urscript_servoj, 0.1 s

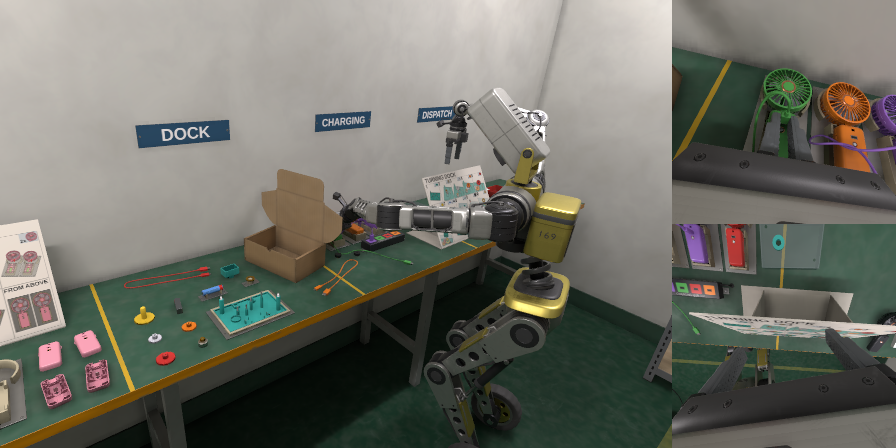R joints -14 130 29 97 -50 95 -156, 380 -342 1111, 0 0 -100, 0 -100 0, 110. L joints 85 21 -104 65 -128 33 52, 699 85 852, 74 -23 -63, -30 -95 -1, 12. Torso joints 342. Base. Camera -134 1325 1507, 50 -77 -40, -83 -56 5
servoj([-0.2374, 2.2662, 0.5097, 1.6962, -0.8763, 1.6501, -2.7220]) # right
rq_move(0) # right
servoj([1.4751, 0.3637, -1.8089, 1.1266, -2.2346, 0.5749, 0.9118]) # left
rq_move(227) # left
set_torso([0.342])
set_base([0.000, 0.000, 0.0000])

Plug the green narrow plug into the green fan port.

servoj([-0.2461, 2.2708, 0.5114, 1.6884, -0.8748, 1.6487, -2.7257]) # right
servoj([1.4510, 0.3502, -1.8129, 1.0945, -2.2335, 0.5553, 0.9043]) # left
rq_move(255) # left
set_base([0.000, 0.000, -0.0003])
